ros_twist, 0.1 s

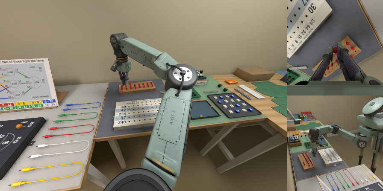R 797 30 119, 2 0 -100, 68 74 1, 9. Base. Head -8 40. Camera 240 -12 461, 76 -11 -64, -14 -99 0

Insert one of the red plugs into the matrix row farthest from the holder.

twist: {linear: {x: -0.221, y: -0.086, z: -0.004}, angular: {x: -0.01, y: 0.00, z: -0.07}}
gripper: {position: 0.000}
cmd_vel: {linear: {x: 0.000, y: 0.000}, angular: {z: 0.00}}
head: {pan: 0.00, tilt: 0.00}
